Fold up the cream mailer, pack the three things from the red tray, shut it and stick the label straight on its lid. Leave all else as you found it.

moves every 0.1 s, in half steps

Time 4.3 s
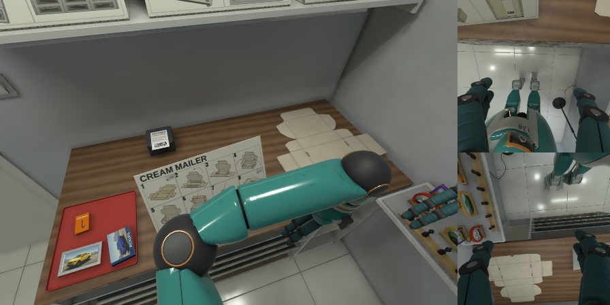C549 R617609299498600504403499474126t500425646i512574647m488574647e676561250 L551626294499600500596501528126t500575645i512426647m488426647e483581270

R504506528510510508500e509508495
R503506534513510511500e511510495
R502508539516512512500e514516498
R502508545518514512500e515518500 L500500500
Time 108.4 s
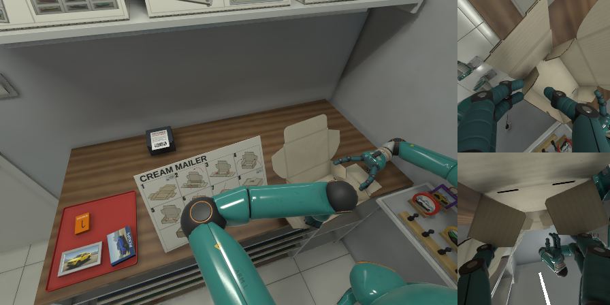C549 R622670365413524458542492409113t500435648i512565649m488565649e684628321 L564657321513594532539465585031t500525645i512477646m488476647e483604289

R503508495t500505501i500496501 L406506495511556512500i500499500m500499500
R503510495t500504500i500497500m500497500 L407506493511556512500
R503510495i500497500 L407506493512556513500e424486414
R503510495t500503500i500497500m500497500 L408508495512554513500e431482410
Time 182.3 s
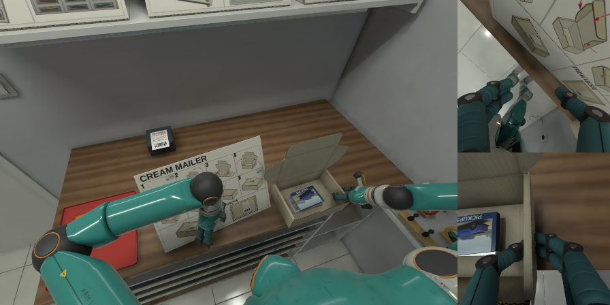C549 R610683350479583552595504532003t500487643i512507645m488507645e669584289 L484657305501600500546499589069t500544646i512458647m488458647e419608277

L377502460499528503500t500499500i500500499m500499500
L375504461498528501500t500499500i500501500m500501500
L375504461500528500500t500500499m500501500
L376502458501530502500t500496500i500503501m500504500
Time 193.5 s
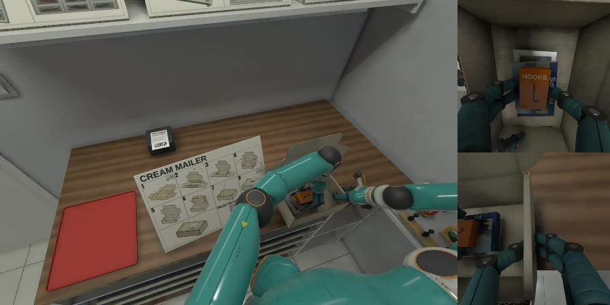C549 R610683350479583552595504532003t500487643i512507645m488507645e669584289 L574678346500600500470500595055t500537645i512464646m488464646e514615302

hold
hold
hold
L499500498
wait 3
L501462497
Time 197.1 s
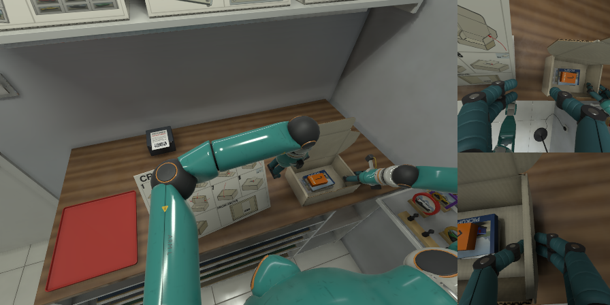C549 R629682369482583553597505525011t500482643i512510645m488511645e669585290 L544634347511595529593479530051t500534645i512466646m488466646e469593306

R503424493498494501500t500491502i500511501m500511501 L476480503505534497500t500501500i500499500m500499500
R502410492497490502500t500493501i500510501m500509501 L476480503505532497500
R503414493494486502500i500507501m500506501 L477482505507532496500i500499500m500499500
R503428501491476501500t500499500m500505500 L480482506505530497500
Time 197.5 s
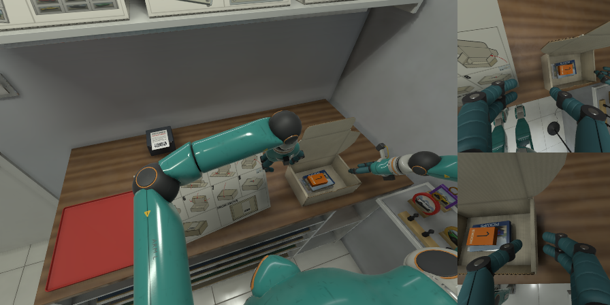C549 R629664368478584550595506531034t500472645i512523646m488523646e668576281 L539630348521593530597476505052t500535645i512466646m488466646e460594304

R500440504488468503500m500503500 L480484506504528495500
R497442507486462504500t500498501i500503500m500503500 L480484506504528495500i500501500m500501500
R495436508484456505500 L479482504504530495500
R489428509484452505500t500497500i500504500m500504500 L477482505504532495500
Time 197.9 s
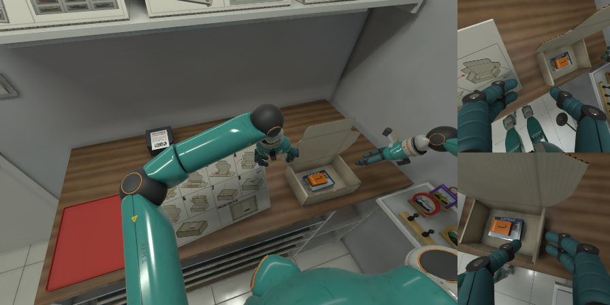C549 R629651368465588532583513554039t500471646i512527647m488527647e669577281 L535626349531591527595473483052t500535645i512466646m488466646e454595302

R475422509484454505500t500498500m500503500 L477482505504534495500
R465420508484458505500t500497500i500504500m500504500 L475482506503534493500
R460418509484458505500 L477480508503534493500
R459416510483458504500t500497500i500503500m500503500 L477480508503534493500t500499500
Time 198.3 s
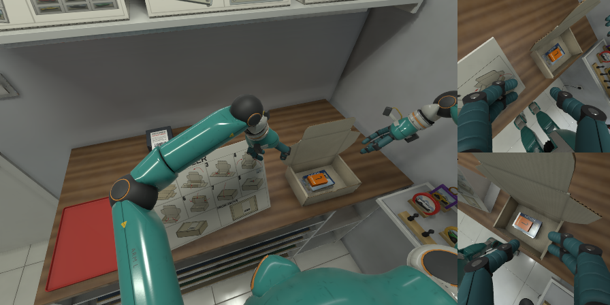C549 R622633370454588509560524576046t500468646i512531647m488531647e667582292 L530622350541589520586470459052t500535645i512466646m488466646e449598301

R459416510485458502500 L477482505503534493500
R467434507488466503500t500498500e463514571 L482486505503528493500
R483468504 L489492502
R497492499497496499500 L497498499500504500500
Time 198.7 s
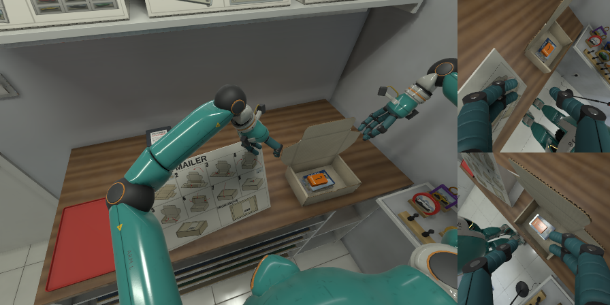C549 R615620371452587490541532585050t500466646i512533647m488533647e661585306 L527619351548587513575467443051t500534645i512466646m488466646e447599300

hold
hold
hold
hold
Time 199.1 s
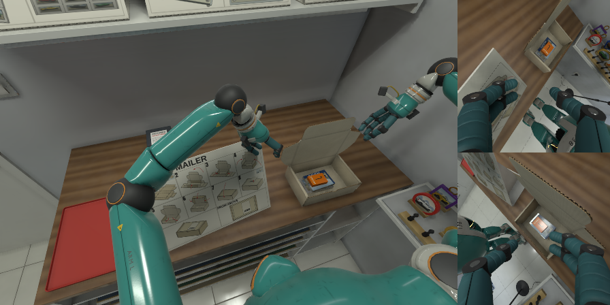C549 R615620371452587490541533585050t500466646i512533647m488533647e661586307 L527619350547587512575467442051t500534645i512466646m488466646e447599300

R499502503
L501500502
hold
R500500500
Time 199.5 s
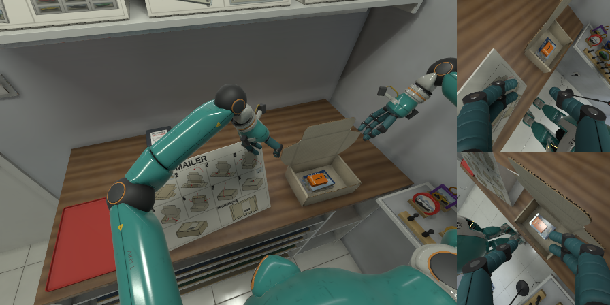C549 R615620371452587490541533585050t500466646i512533647m488533647e660586307 L527619351547587512575467442051t500534645i512466646m488466646e447599300

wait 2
E487500
E462500
E428500
E397500
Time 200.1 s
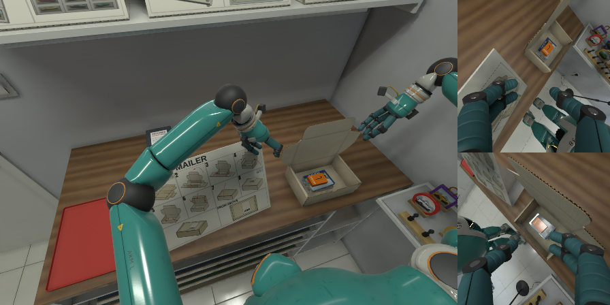C549 R615620371452587490541533585050t500466646i512533647m488533647e660586307 L527619351547587512575467442051t500534645i512466646m488466646e447599300

E372500
E357500
E354500
E363500
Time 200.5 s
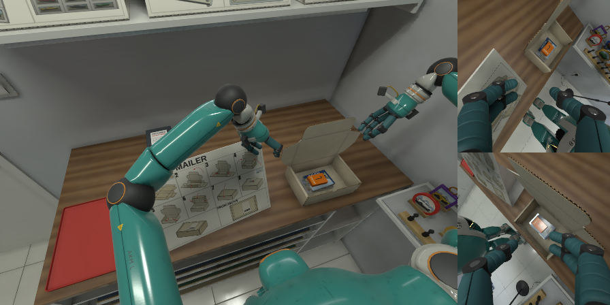C549 R615620371452587490541533585050t500466646i512533647m488533647e660586307 L527619351547587512575467442051t500534645i512466646m488466646e447599300

E383500
E413500
E448500
hold
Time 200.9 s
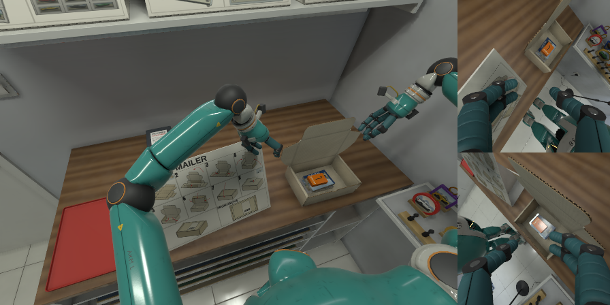C549 R615620371452587490541533585050t500466646i512533647m488533647e660586307 L527619351547587512575467442051t500534645i512466646m488466646e447599300

hold
hold
hold
hold
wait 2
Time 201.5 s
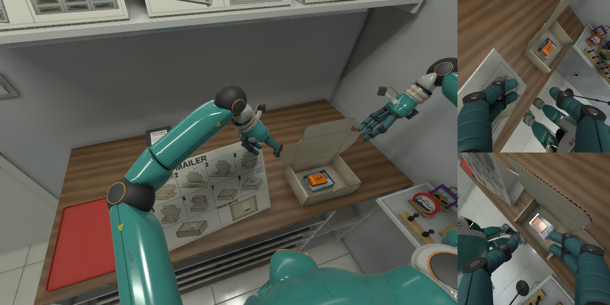C549 R615620371452587490541533585050t500466646i512533647m488533647e660586307 L527619351547587512575467442051t500534645i512466646m488466646e447599300

B498496500
B495489500
B491481500
B488474500
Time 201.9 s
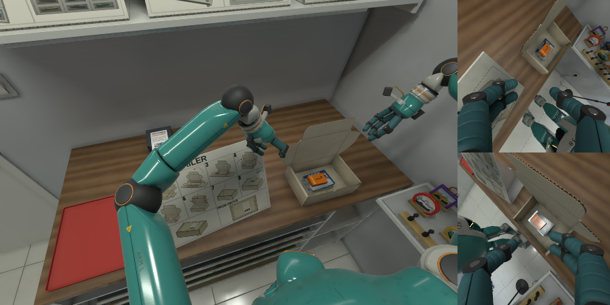C549 R621620371452587490541533585050t500466646i512533647m488533647e665586306 L533619350548587512575467442051t500534645i512466646m488466646e452599300

B486470499
B486468499
B486469500
B488472500
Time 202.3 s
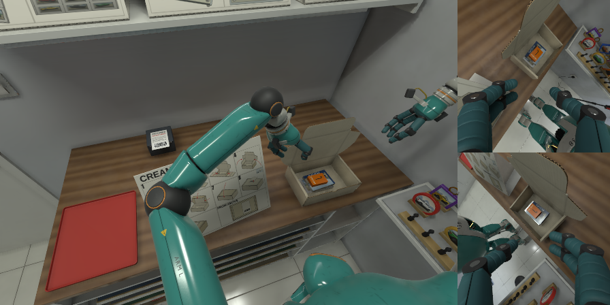C549 R637620369452587490541533585050t500466646i512533647m488533647e680586304 L548619348547587512575467442051t500534645i512466646m488466646e467599298

B490477500
B493484500
B496492500
hold
